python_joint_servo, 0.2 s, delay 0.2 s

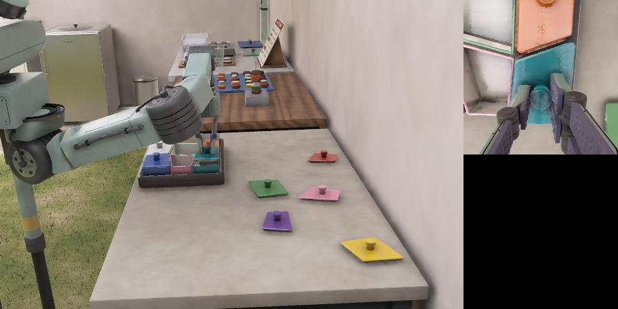R joints 22 107 -77 109 -69 96 -2, 586 263 919, 0 0 -100, 100 5 0, 20. Torso joints 581. Base. Camera 712 -1125 1409, -4 94 -35, 100 3 -4
arm.servo_j([0.377, 1.870, -1.342, 1.901, -1.210, 1.681, -0.040])
arm.gripper.move(0.020)
torso.move(0.581)
base.move(0.000, 0.000, 0.000)

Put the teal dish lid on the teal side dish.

arm.servo_j([0.376, 1.864, -1.351, 1.906, -1.219, 1.676, -0.040])
arm.gripper.move(0.000)
